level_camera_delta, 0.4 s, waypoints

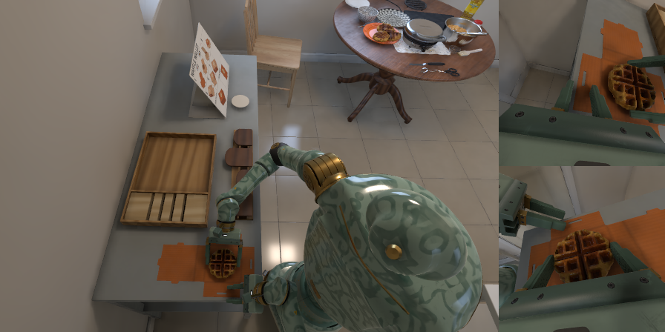R -54 1030 257, -5 60 -80, -100 0 7, 102. L -22 1033 149, -77 63 6, 2 -8 100, 32. Base. Camera 1049, 3 84 55, 100 -4 0

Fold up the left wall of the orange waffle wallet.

R502501503500499500497 L500502500500500499501
